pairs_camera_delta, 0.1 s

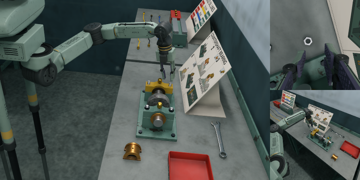R 168 -72 1414, 16 83 53, 91 9 -41, 33. Base. Camera 1651, 6 -84 -55

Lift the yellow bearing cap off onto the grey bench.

position x=-10 y=-23 z=-44 rotation rx=+4.9 ry=+25.1 rz=+1.3 | base forward=+0 left=+0 turn_left=+0.0
